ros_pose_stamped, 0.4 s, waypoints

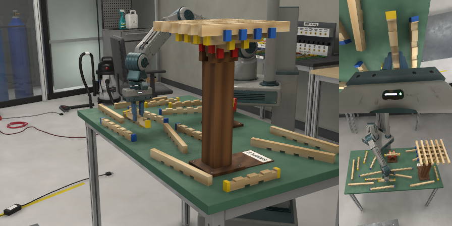R 427 558 846, 0 1 -100, 74 67 1, 17. Base. Camera -80 2083 1293, 23 -94 -26, -97 -24 -1
pose: {position: {x: 0.4272, y: 0.5582, z: 0.8457}, orientation: {x: -0.405, y: -0.914, z: -0.004, w: 0.000}}
gripper: {position: 0.0173}
base: {forward: 0.0000, left: 0.0000, turn_left: 0.000}

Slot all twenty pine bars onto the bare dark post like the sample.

pose: {position: {x: 0.3414, y: 0.5080, z: 0.9483}, orientation: {x: -0.403, y: -0.915, z: -0.002, w: 0.002}}
gripper: {position: 0.0001}
